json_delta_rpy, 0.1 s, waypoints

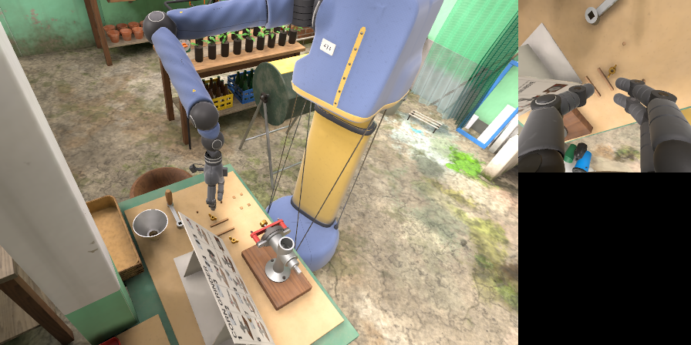R 714 -92 992, 13 16 -98, -81 -55 -19, 34, tips 0 -29 176, 15 28 178, -15 27 178. Base. Camera 1257 467 1964, -57 -39 -72, -64 76 9

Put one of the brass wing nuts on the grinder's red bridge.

{"arm": {"position": {"x": 3.8, "y": -9.4, "z": -20.7}, "rotation": {"roll": -5.4, "pitch": 2.7, "yaw": -2.1}, "grip": 0.23, "thumb": {"thumb_x": 0.0, "thumb_y": 0.5, "thumb_z": -0.2}, "index": {"index_x": 0.0, "index_y": 0.2, "index_z": 0.1}, "middle": {"middle_x": 0.0, "middle_y": 0.4, "middle_z": -0.5}}}
